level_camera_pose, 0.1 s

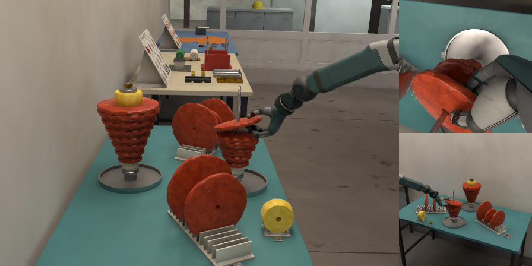R 172 430 1433, -78 14 61, 18 98 -1, 17, tips 15 33 124, 21 66 125, 4 65 125. Base. Camera 665, 1 31 95, 100 -2 0
R543607608422514561518598499017t500500500i500500500m500500500 B500500500

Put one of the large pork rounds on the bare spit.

R547610605423520560522598496019t500496501i500498500m500499500
